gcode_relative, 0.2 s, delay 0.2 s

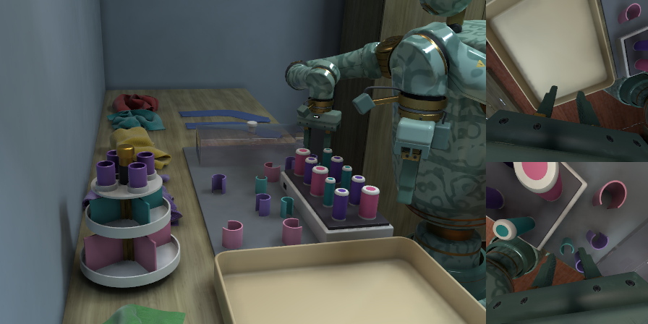R 349 -176 867, 0 1 -100, 74 -67 0, 43. L 464 413 1022, 1 1 -100, -63 -77 -1, 37. Base. Camera 908 1020 1331, -26 -90 -36, -96 26 4

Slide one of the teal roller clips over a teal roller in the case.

T1 G91 G1 X-0.6 Y-0.2 Z-21.5 A0.0 B0.0 C-0.4 S43.2
